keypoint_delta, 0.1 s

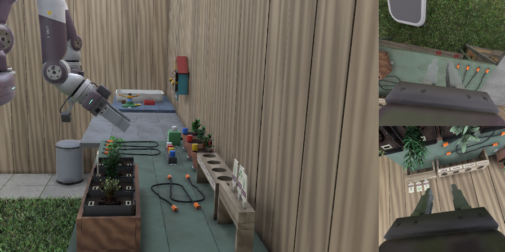R -170 217 1129, 78 61 12, -15 -1 99, 47. L -458 232 1661, 0 100 1, -13 -1 99, 24. Base. Camera 495, 1 19 98, 100 -4 0

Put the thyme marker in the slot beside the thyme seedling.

R547498472499503498500503498 L500500500 B500500500
